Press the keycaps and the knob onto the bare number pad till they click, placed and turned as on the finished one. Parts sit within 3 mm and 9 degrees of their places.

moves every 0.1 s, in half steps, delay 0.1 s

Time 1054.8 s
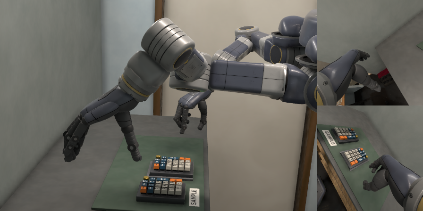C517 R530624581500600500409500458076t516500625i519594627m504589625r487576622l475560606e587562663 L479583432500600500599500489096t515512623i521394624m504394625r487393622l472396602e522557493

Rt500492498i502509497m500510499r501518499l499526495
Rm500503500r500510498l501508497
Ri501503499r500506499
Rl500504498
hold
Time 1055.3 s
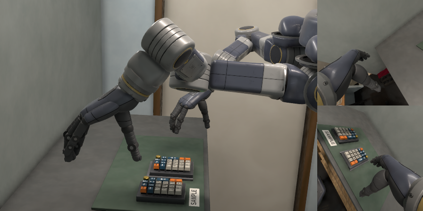C517 R530624581500600500409500458096t515488623i521606624m504606625r487606622l473602604e587562663 L479583432500600500599500489096t515512623i521394624m504394625r487393622l472396602e522557493

hold
hold
hold
hold
hold
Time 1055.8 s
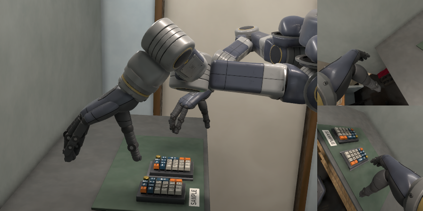C517 R530624581500600500409500458096t515488623i521606624m504606625r487607622l472604602e587562663 L479583432500600500599500489096t515512623i521394624m504394625r487393622l472396602e522557493

hold
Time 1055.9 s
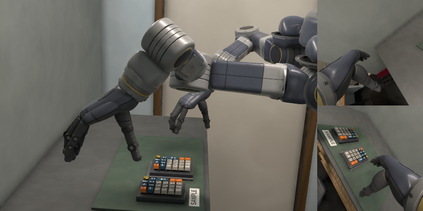C517 R530624581500600500409500458096t515488623i521606624m504606625r487607622l472604602e587562663 L479583432500600500599500489096t515512623i521394624m504394625r487393622l472396602e522557493

hold
hold
hold
hold
hold
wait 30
done
